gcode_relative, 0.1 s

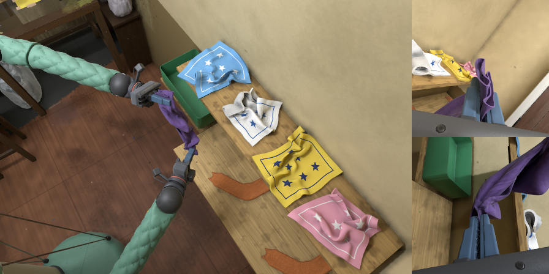R 802 -24 1050, 77 60 -23, 15 18 97, 3. L 808 108 1230, 47 -86 18, -83 -37 43, 4. Base. Camera 624 -423 2079, 23 37 -90, 83 -55 -2

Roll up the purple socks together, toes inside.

T1 G91 G1 X-0.8 Y2.0 Z-1.6 A-0.4 B-0.7 C0.0 S0.0
T2 G91 G1 X-1.2 Y-4.2 Z6.6 A0.3 B-2.7 C-0.8 S4.0
